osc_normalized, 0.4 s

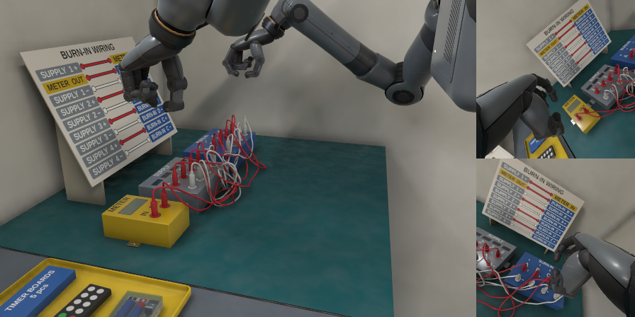R 556 -314 236, 9 16 -98, 99 -6 8, 4, tips 18 31 107, 25 61 108, 6 44 74, -13 40 66. L 565 153 258, -1 -10 -99, -96 28 -2, 11, tips 17 -27 108, 26 -66 109, 6 -43 74, -13 -40 66. Base. Camera 252 762 424, 26 -90 -35, -96 -28 0

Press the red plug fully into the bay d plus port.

[0.140, -0.274, -0.160, 0.014, 0.036, -0.454, 0.88, 0.000, 0.000, 0.000, 0.000, 0.000, 0.000, 0.000, 0.000, 0.000, 0.000, 0.000, 0.000, 0.000, 0.000, 0.000, 0.000, 0.000, 0.000, 0.77, 0.000, 0.000, 0.000, 0.000, 0.000, 0.000, 0.000, 0.000, 0.000, 0.000, 0.000, 0.000, 0.000, 0.000, 0.000]
